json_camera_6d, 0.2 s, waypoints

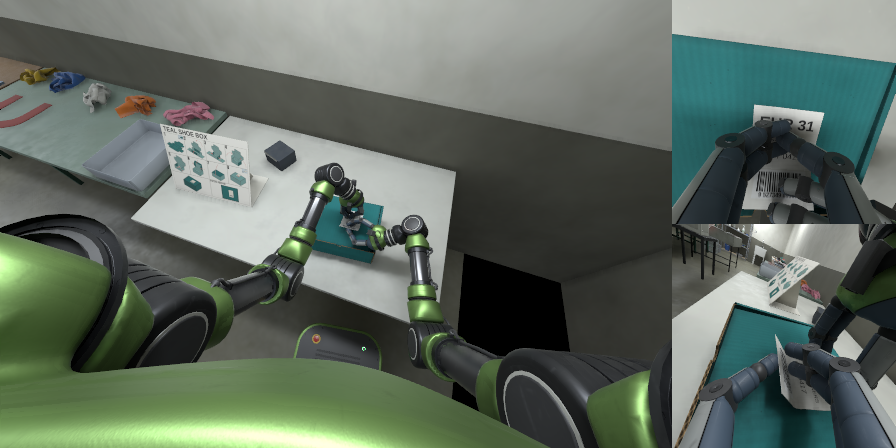R 55 14 853, -81 -31 49, 35 -94 0, 5, tips 0 -12 144, 12 9 146, -12 11 145. L 64 -34 900, 8 48 87, 97 18 -18, 0, tips 0 0 142, 12 -2 144, -12 0 143. Base. Camera 1668, 0 -50 -86
{"right": {"position": [0.055, 0.014, 0.853], "rotation": [-0.461, -0.172, -0.871, 0.352, -0.936, -0.001], "gripper": 0.005, "thumb": [0.000, -0.012, 0.144], "index": [0.012, 0.009, 0.146], "middle": [-0.012, 0.011, 0.145]}, "left": {"position": [0.064, -0.034, 0.900], "rotation": [0.242, -0.858, 0.453, 0.967, 0.176, -0.184], "gripper": 0.000, "thumb": [0.000, 0.000, 0.142], "index": [0.012, -0.002, 0.144], "middle": [-0.012, 0.000, 0.143]}, "base": [0.000, 0.000, 0.000]}

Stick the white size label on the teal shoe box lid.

{"right": {"position": [0.054, 0.017, 0.852], "rotation": [-0.461, -0.179, -0.869, 0.349, -0.937, 0.008], "gripper": 0.007, "thumb": [0.000, -0.013, 0.144], "index": [0.012, 0.009, 0.146], "middle": [-0.012, 0.011, 0.145]}, "left": {"position": [0.065, -0.029, 0.905], "rotation": [0.241, -0.858, 0.453, 0.967, 0.175, -0.183], "gripper": 0.000, "thumb": [0.000, -0.020, 0.129], "index": [0.012, 0.013, 0.136], "middle": [-0.012, 0.016, 0.136]}, "base": [0.000, 0.000, 0.000]}
